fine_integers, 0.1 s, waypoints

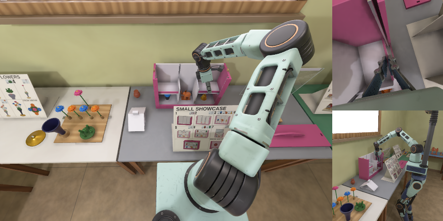R 573 -149 175, -1 -38 -92, -100 1 0, 6. Base. Camera -9 134 810, 56 -1 -83, -1 -100 0
57323,-14928,17492,19910,-20176,3929,592,0,0,0

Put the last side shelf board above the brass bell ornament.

57317,-14929,16872,20022,-20225,3914,10,1,1,4
